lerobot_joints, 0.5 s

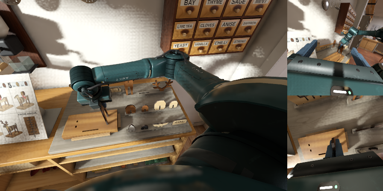R joints 77 33 -83 106 -121 99 100, 485 -144 138, 29 -21 -93, -50 -87 4, 6. L joints 37 31 -7 72 -55 86 -72, 539 213 279, 12 -99 10, -99 -12 1, 110. Torso joints 427. Base. Head -40 44. Camera 93 -53 539, 56 -46 -69, -64 -77 0
{"right_j1.pos": 76.8, "right_j2.pos": 32.9, "right_j3.pos": -83.2, "right_j4.pos": 106.1, "right_j5.pos": -120.9, "right_j6.pos": 98.7, "right_j7.pos": 100.0, "right_grip.pos": 5, "left_j1.pos": 36.9, "left_j2.pos": 31.5, "left_j3.pos": -6.8, "left_j4.pos": 72.0, "left_j5.pos": -54.5, "left_j6.pos": 85.5, "left_j7.pos": -72.0, "left_grip.pos": 100, "t1.pos": 427.0, "forward.pos": 0.0, "left.pos": 0.0, "turn_left.pos": 0.0, "pan.pos": -39.7, "tilt.pos": 43.6}

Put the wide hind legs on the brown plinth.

{"right_j1.pos": 76.2, "right_j2.pos": 34.7, "right_j3.pos": -83.0, "right_j4.pos": 108.0, "right_j5.pos": -121.7, "right_j6.pos": 97.4, "right_j7.pos": 100.5, "right_grip.pos": 0, "left_j1.pos": 36.9, "left_j2.pos": 31.5, "left_j3.pos": -6.8, "left_j4.pos": 72.1, "left_j5.pos": -54.5, "left_j6.pos": 85.5, "left_j7.pos": -72.0, "left_grip.pos": 100, "t1.pos": 427.0, "forward.pos": -0.1, "left.pos": 0.0, "turn_left.pos": 0.0, "pan.pos": -39.7, "tilt.pos": 43.6}
